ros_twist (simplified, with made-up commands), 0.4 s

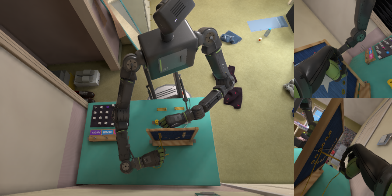R 515 -213 198, -5 75 -66, 8 67 74, 0, tips 18 37 107, 21 52 107, 7 45 63, -10 43 56, -22 41 51. L 372 -174 205, 5 -71 -70, 6 70 -71, 5, tips 18 -32 107, 18 -62 108, 6 -43 74, -10 -40 66, -21 -39 60. Base. Camera 636 -207 1206, -42 0 -91, 30 94 -14

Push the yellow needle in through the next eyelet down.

right_twist: {linear: {x: -0.053, y: 0.024, z: -0.001}, angular: {x: -0.02, y: -0.03, z: 0.22}}
right_gripper: {position: 0.000}
right_thumb: {thumb_x: 0.000, thumb_y: 0.000, thumb_z: 0.000}
right_index: {index_x: 0.000, index_y: 0.000, index_z: 0.000}
right_middle: {middle_x: 0.000, middle_y: 0.000, middle_z: 0.000}
right_ring: {ring_x: 0.000, ring_y: 0.000, ring_z: 0.000}
right_little: {little_x: 0.000, little_y: 0.000, little_z: 0.000}
left_twist: {linear: {x: 0.001, y: 0.000, z: 0.000}, angular: {x: 0.00, y: 0.00, z: 0.00}}
left_gripper: {position: 0.005}
left_thumb: {thumb_x: 0.000, thumb_y: 0.000, thumb_z: 0.000}
left_index: {index_x: 0.000, index_y: 0.000, index_z: 0.000}
left_middle: {middle_x: 0.000, middle_y: 0.000, middle_z: 0.000}
left_ring: {ring_x: 0.000, ring_y: 0.000, ring_z: 0.000}
left_little: {little_x: 0.000, little_y: 0.000, little_z: 0.000}
cmd_vel: {linear: {x: 0.000, y: 0.000}, angular: {z: 0.000}}
